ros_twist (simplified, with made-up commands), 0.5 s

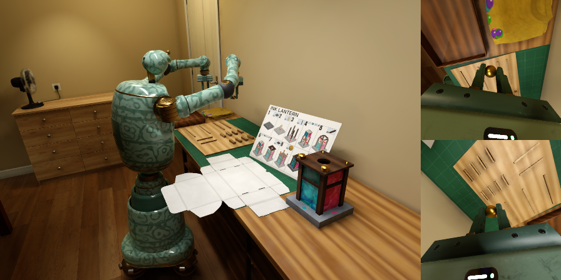R 587 -70 266, 0 1 -100, -88 48 1, 24. L 601 318 241, -2 -1 -100, 82 -57 -1, 24. Base. Camera -341 -1404 660, 45 81 -39, 86 -51 -6

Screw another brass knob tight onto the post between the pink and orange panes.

right_twist: {linear: {x: 0.000, y: 0.000, z: 0.000}, angular: {x: 0.00, y: 0.00, z: 0.00}}
right_gripper: {position: 0.000}
left_twist: {linear: {x: 0.000, y: 0.000, z: 0.000}, angular: {x: 0.00, y: 0.00, z: 0.00}}
left_gripper: {position: 0.000}
cmd_vel: {linear: {x: -0.143, y: -0.124}, angular: {z: 0.008}}
